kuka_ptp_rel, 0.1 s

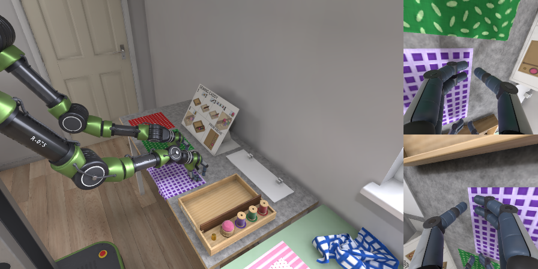R joints -15 20 55 -42 -20 -132, 696 -101 38, 35 0 -94, -94 1 -35, 12, tips 0 -15 146, 12 14 147, -12 14 146. L joints -15 20 54 -43 -20 -132, 697 91 38, 35 0 -94, 94 -1 35, 11, tips 0 15 146, 12 -14 146, -12 -14 146. Torso joints 747. Base. Camera 275 -824 837, 42 72 -56, 86 -51 0

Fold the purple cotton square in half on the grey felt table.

R: PTP_REL {A1 0.01, A2 1.03, A3 -2.86, A4 -4.85, A5 1.16, A6 5.05}
L: PTP_REL {A1 0.00, A2 1.13, A3 -3.15, A4 -5.70, A5 1.21, A6 5.92}
